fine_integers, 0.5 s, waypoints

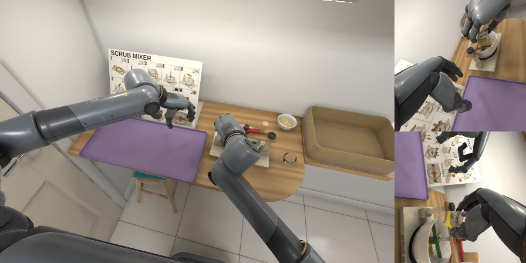R 548 -15 169, 54 -27 -80, 72 65 26, 38, tips 17 18 124, 26 72 124, 6 73 125, -13 42 57. L 561 166 170, -2 0 -100, -68 73 1, 62, tips 16 -7 123, 27 -86 125, 6 -86 125, -13 -40 66. Base. Head 11 53. Camera 123 15 710, 59 12 -80, 20 -98 0
54825,-1519,16904,11079,22364,-112,3849,1701,1764,12360,2581,7196,12448,560,7328,12457,-1348,4210,5689,56112,16649,17032,11455,-29104,-112,6216,1639,-719,12339,2709,-8562,12493,560,-8607,12470,-1311,-4017,6633,0,0,0,2001,9198

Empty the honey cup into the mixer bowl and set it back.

54798,-1696,16592,12295,22509,1973,2397,1797,3148,12149,2538,6614,12335,560,6585,12259,-1327,4133,5741,56104,16635,17038,11455,-29105,-113,6243,1650,-712,12339,2697,-8584,12492,560,-8598,12473,-1337,-4082,6556,0,0,-2,1972,9190
